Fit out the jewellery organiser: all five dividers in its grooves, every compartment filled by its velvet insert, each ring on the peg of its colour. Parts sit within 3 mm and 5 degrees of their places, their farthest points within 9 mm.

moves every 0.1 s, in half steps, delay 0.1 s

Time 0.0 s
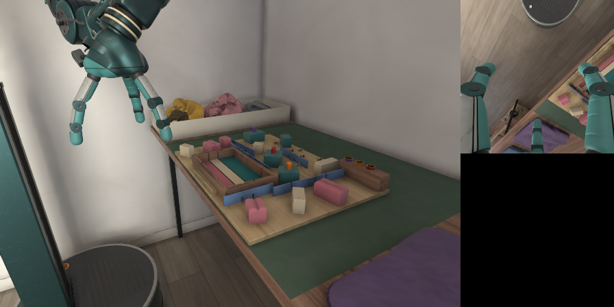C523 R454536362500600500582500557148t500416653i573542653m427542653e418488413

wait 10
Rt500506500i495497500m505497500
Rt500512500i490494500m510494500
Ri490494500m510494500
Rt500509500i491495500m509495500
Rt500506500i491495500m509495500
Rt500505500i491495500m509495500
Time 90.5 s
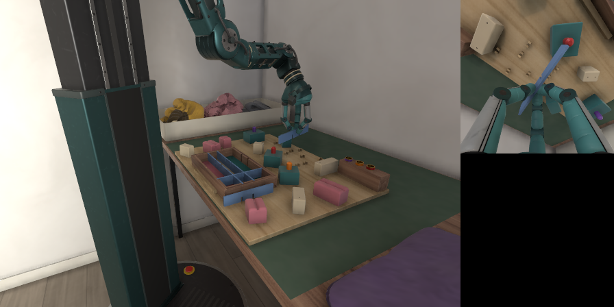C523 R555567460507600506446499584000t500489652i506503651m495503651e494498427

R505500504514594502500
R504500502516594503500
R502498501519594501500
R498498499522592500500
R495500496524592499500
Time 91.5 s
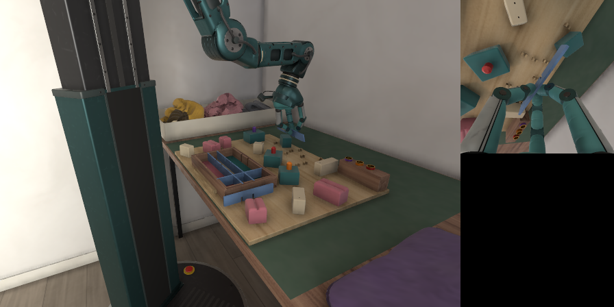C523 R550567459526595520589469534000t500489652i506503651m495503651e495500418

R370500454520590530500
R363500453516590535500
R363500453510590537500
R365502454507590535500
R372510455502586531500
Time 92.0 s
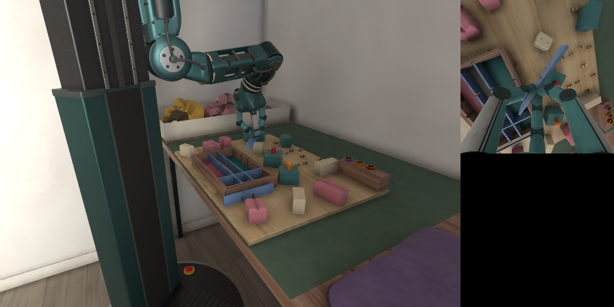C523 R516567447517597517588494452000t500489652i506503651m495503651e463508399

R394528462496570524500
R424544474491552520500
R458542487489530515500
R486530496486512512500
R500516500
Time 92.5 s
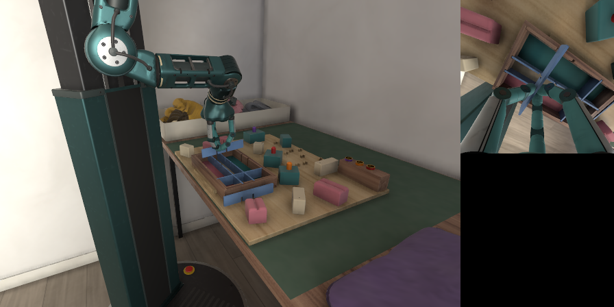C523 R491574438503600507547505412000t500489652i506503651m495503651e442503387

hold
hold
hold
hold
hold
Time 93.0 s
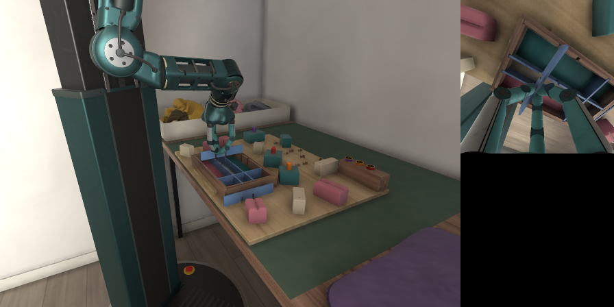C523 R491576438500600503546503411000t500489652i506503651m495503651e444504388

hold
hold
R500502500
R499504502499500502500
R501506503
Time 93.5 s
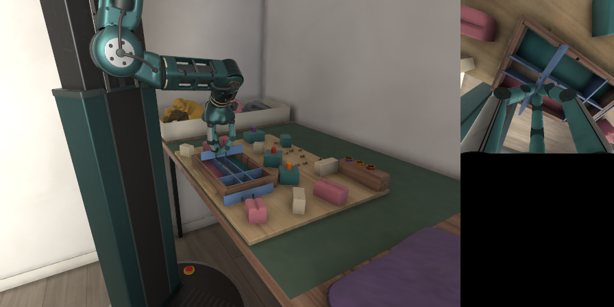C523 R491577438500600503546503412000t500489652i506503651m495503651e444504388

R501506503
R500508500
R500508500
R500510500
R500514500
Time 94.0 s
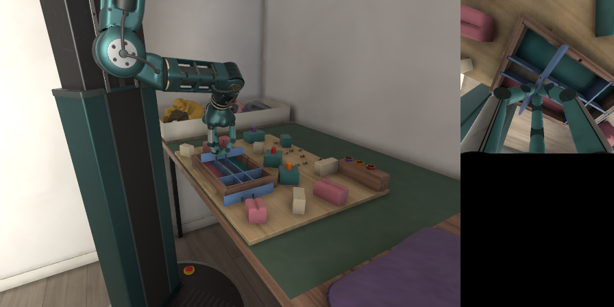C523 R491579438499600503546503411000t500489652i506503651m495503651e445504388

R500514500498500499500
R502512501
hold
hold
hold
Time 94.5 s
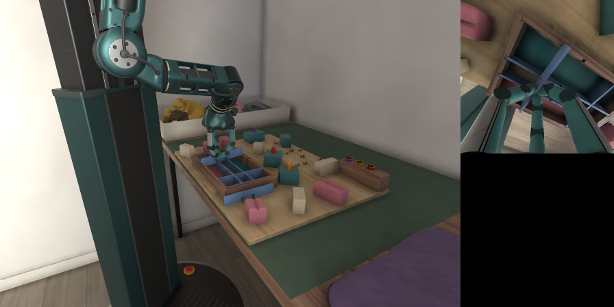C523 R491581438499600502546502411000t500489652i506503651m495503651e446505388

Rt500512494i486492491m514492491
Rt500499500i499500500m501500500
Ri501500500m499500500
Rt500499500i501501500m499501500
Rt500499499i501501499m499501499
Rt500498499i502501499m498501499
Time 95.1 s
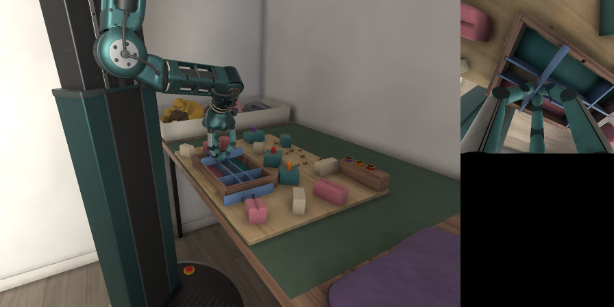C523 R491581438499600502546502411004t500486652i507504651m493504652e446505388

Rt500491499i510506500m491505500
Rt500487500i515509501m486508501
Rt500491501i512507502m488507501
Rt500498501
Ri502501501m495503501
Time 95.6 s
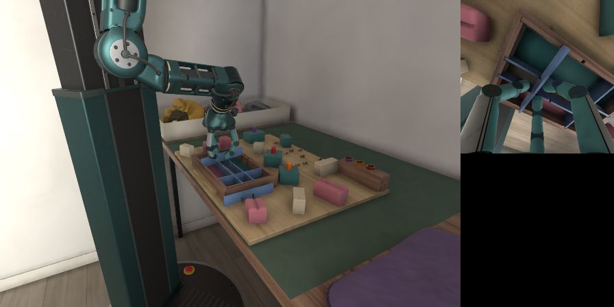C523 R491581438499600502546502411029t500474652i520511652m482510652e446505388

hold
R500498500m499500501
R500494500m501500500
R500486500
R500478500
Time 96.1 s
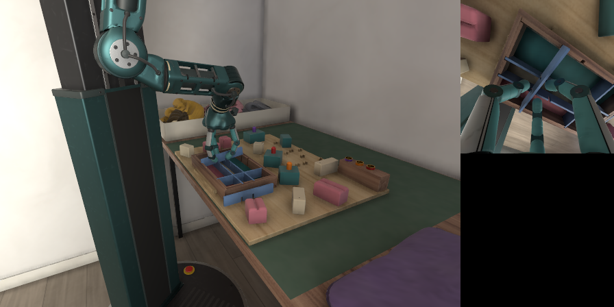C523 R491580438499600502546502411033t500476653i521512652m478513653e446505388

R500476500
R500476500
R506482507
R512490518
R517496527498502499500
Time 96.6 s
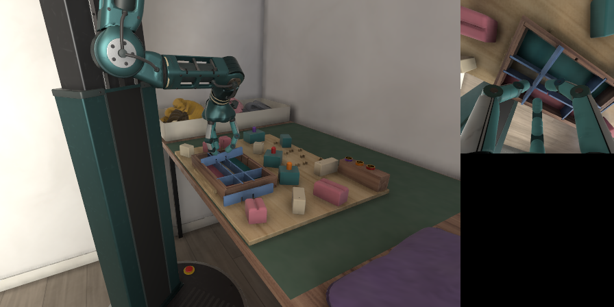C523 R492575439499600502546502411032t500476653i521512652m479512652e445504388

R521500528496502498500
R518502525496502498500
R513504516
R505506509
R501508503
